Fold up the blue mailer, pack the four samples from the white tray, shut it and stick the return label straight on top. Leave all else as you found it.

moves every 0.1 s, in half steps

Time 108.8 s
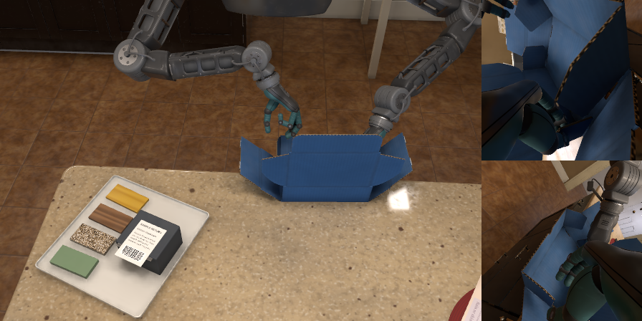C548 R524754514477589460597519486042t515518624i524575626m506575626r490540566e425720553 L586771484520566428598484512000t512462624i522449624m508449625r490457556e661703579

R500516500t500505500i500495500m500494500 Lt507468484i499510495m497518489
R500530500 Lt508462479i498513494m497521487
R500540502i500494500m500494500 Lt508461478
R502538502t500504500i500494500m500494500 Lm498521487
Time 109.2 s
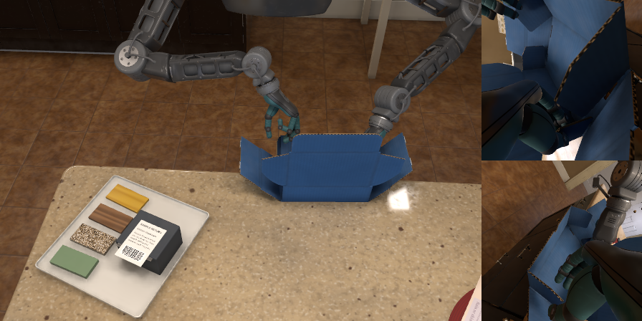C548 R524760514477589460597519486031t515523624i524569626m506569626r490540566e425722554 L586771485520566428598484512000t512461624i524449624m506449625r490457556e661703579

R502538502i500494500m500494500
R500536500t500504500i500494500m500494500
R500524502t500504500i500494500m500494500
Rt500504500i500494500m500494500
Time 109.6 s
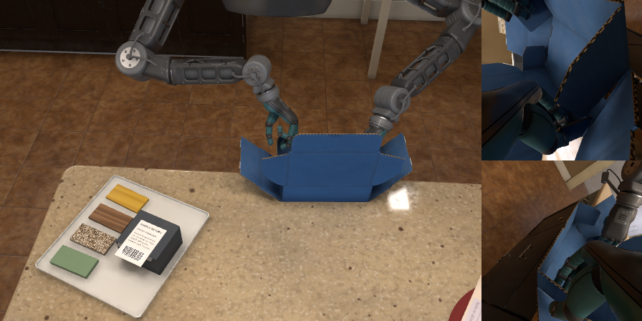C548 R524766514477589460597519486019t515528624i524561626m506561626r490540566e425724557 L586771485519566428598484512000t512461624i524449624m506449625r490457556e661703579

Rt500504500i500494500m500494499
Rt500504500i500494499m500494499
Rt500504500i500494500m500494500
Rt500505500i500494500
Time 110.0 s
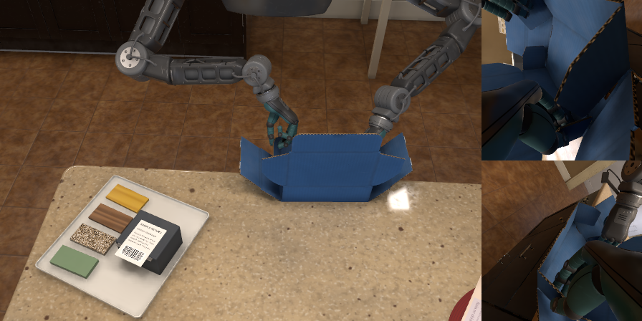C548 R525766514477589460597519486007t516532624i524555626m506554626r490540566e425724557 L586771485519566428598484512000t512461624i524449624m506449625r490457556e661703579

Rt499505500i500495500m500496500
Rt500501499i499498499m500499499
Rt501515494i497491496m500493496r500500498 Lt509461478i496514493
Rt503530486i495484492m499487492r500500497
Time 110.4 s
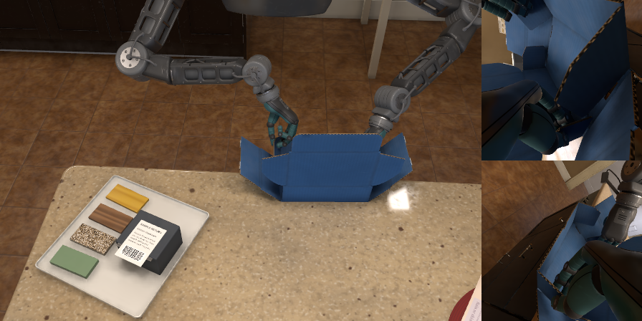C548 R525766514477589460597519486000t516536623i523553626m506549624r490540565e425724557 L586771485519566428598484512000t512461624i525449624m506449625r490457556e661703579

Rt505538480i494478489m498484490r500500497
Rr500500497
Rm498484490r500500497
R498502502500500502500r500500497
